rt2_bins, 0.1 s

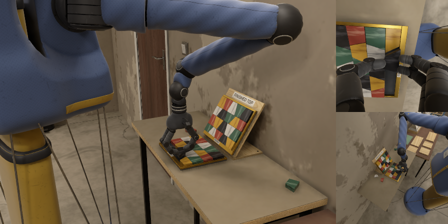R 437 -193 44, 0 0 -100, -94 34 0, 29, tips 0 -27 160, 15 25 160, -15 25 160. Base. Camera -412 -1162 669, 60 73 -33, 76 -64 -4

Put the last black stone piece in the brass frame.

0 128 128 125 128 128 130 231 128 128 128 128 128 128 128 128 128 128 128 128
